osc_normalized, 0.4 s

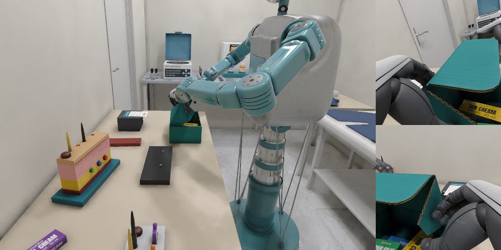R 402 -152 944, 7 75 -66, 99 3 14, 34, tips 15 22 124, 21 71 125, 4 71 125. L 447 34 965, -17 -51 -84, -64 71 -29, 70, tips 15 -5 124, 21 -90 125, 5 -89 125. Base. Camera 451 1059 1293, -3 -93 -37, -100 2 3

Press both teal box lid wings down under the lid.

[-0.032, -0.003, -0.043, 0.000, 0.000, 0.000, 0.30, 0.000, 0.000, 0.000, 0.000, 0.000, 0.000, 0.000, 0.000, 0.000, -0.044, -0.001, -0.025, -0.004, -0.087, 0.001, -0.42, 0.000, 0.000, 0.000, 0.000, 0.001, 0.006, 0.000, 0.000, 0.000, 0.000, 0.000, 0.000]
